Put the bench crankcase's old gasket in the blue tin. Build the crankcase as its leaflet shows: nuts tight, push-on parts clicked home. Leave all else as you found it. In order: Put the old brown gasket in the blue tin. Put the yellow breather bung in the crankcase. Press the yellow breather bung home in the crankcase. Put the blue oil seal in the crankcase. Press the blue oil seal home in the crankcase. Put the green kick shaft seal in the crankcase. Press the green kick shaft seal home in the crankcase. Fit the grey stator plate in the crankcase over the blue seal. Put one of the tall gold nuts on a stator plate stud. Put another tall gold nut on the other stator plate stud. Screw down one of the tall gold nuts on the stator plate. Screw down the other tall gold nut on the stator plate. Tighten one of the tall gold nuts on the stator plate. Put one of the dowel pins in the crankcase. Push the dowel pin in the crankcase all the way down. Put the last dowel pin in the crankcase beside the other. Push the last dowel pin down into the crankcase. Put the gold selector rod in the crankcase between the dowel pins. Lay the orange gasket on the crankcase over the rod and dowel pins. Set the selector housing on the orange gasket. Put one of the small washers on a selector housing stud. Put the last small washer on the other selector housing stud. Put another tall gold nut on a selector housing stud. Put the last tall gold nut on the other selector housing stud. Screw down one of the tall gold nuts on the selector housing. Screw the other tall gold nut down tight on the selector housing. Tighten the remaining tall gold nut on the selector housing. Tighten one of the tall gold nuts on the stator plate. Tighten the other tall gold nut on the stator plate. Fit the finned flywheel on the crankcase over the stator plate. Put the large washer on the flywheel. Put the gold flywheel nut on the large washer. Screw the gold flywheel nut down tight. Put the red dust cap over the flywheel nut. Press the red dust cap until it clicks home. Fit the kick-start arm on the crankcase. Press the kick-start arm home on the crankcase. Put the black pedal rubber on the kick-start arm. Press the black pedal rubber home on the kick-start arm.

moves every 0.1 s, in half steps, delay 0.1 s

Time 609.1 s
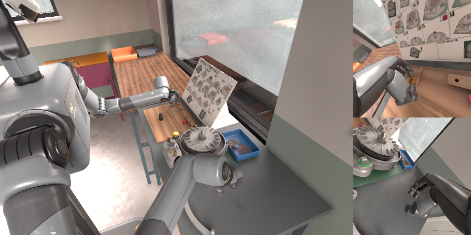C535 R532644347500600499570501572030t517524624i526570625m506570625r487540567e461598258 L489659500500600500457500410006t517471608i525440609m506456567r487459560e392628457

L536472405498524501500
L536472405500524500500
L536472405500526500500e522502494
L536472405498526501500e527500495
L536472405498526501500e533502492
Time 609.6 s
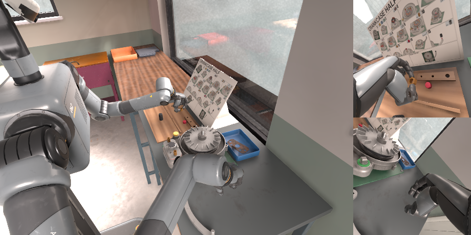C535 R532644347500600499570501572030t517524624i526570625m506570625r487540567e461598258 L499651474499600500436500423006t517471608i525440609m506456567r487459560e397629454

L536472405500524500500e537502487
L537472404500524500500e540500485
L536472405498526501500e542498484
L536472405498526501500e544496484
L536470405497524499500
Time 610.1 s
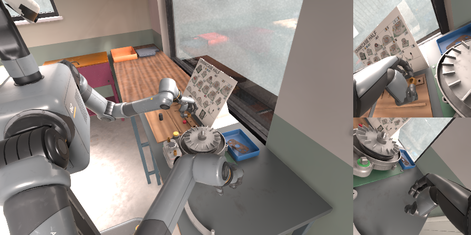C535 R532644347500600499570501572030t517524624i526570625m506570625r487540567e461598258 L509643447499600500420499440006t517471608i525440609m506456567r487459560e409629450

L535472408497524499500
L535472408500524500500
L532474415500522500500
L527478429497518499500
L520486445497514499500
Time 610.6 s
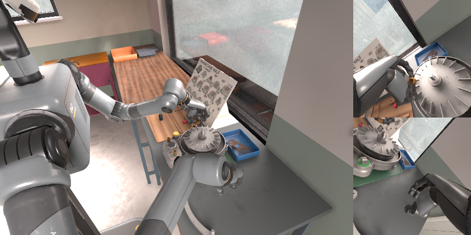C535 R532644347500600499570501572030t517524624i526570625m506570625r487540567e461598258 L518636422499600500409499459006t517471608i525440609m506456567r487459560e422626443

L513500464500508500500
L508510479500506500500
L504512491
L501510497
L498506501
